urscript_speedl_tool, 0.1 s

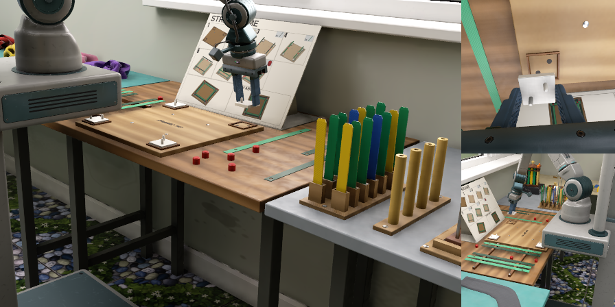R 55 336 1498, 14 98 14, -72 0 69, 45. Base. Camera 422, 1 31 95, 100 -3 0

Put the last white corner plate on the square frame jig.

speedl(in_tool([0.000, 0.018, -0.001, 0.00, 0.00, 0.00]), a=5)
rq_move(174)
set_base([0.000, 0.000, 0.00])
